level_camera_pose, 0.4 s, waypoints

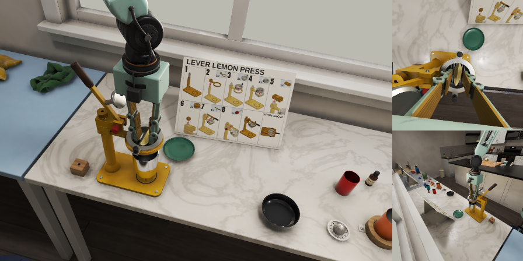R -99 664 631, 0 100 -1, 96 0 -27, 34. Base. Camera 879, 6 71 70, 100 -8 0
R475666408500600499596500473034 B500500500

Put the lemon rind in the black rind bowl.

R475668408500600499596500473034
